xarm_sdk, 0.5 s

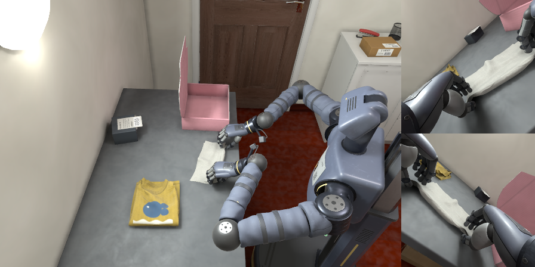R 522 -104 824, 33 15 -93, 85 39 36, 19, tips 15 30 124, 21 64 125, 4 64 125, -12 64 121, -28 66 109. L 491 87 825, 24 3 -97, -96 -14 -25, 22, tips 15 -29 124, 21 -65 125, 4 -66 125, -13 -66 122, -27 -68 109. Base. Camera 255 853 1879, 27 -66 -70, -92 -39 1
right.set_servo_cartesian([522.0, -104.0, 824.0, 158.9, 0.0, 114.6])
right.set_gripper_position(166)
right.move_thumb(14.5, 30.0, 124.4)
right.move_index(21.1, 64.0, 125.1)
right.move_middle(3.8, 63.6, 125.3)
right.move_ring(-12.5, 64.3, 121.4)
right.move_little(-27.9, 66.4, 109.3)
left.set_servo_cartesian([490.6, 86.8, 824.6, -165.7, -0.2, -81.8])
left.set_gripper_position(195)
left.move_thumb(14.7, -28.6, 124.5)
left.move_index(20.7, -65.5, 125.2)
left.move_middle(4.0, -65.7, 125.4)
left.move_ring(-12.6, -66.3, 121.6)
left.move_little(-27.2, -68.2, 109.3)
base.move(0.0, 0.0, 0.0)

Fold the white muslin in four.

right.set_servo_cartesian([519.7, -107.1, 843.0, 161.7, -0.1, 113.9])
right.set_gripper_position(281)
right.move_thumb(15.0, 22.9, 124.4)
right.move_index(21.1, 70.8, 125.1)
right.move_middle(3.7, 70.9, 125.3)
right.move_ring(-12.5, 71.0, 121.4)
right.move_little(-27.9, 72.8, 109.3)
left.set_servo_cartesian([492.2, 84.8, 849.6, -169.2, 0.0, -89.0])
left.set_gripper_position(319)
left.move_thumb(14.6, -21.3, 124.5)
left.move_index(20.7, -72.6, 125.2)
left.move_middle(4.0, -72.2, 125.4)
left.move_ring(-12.6, -72.8, 121.6)
left.move_little(-27.2, -74.6, 109.3)
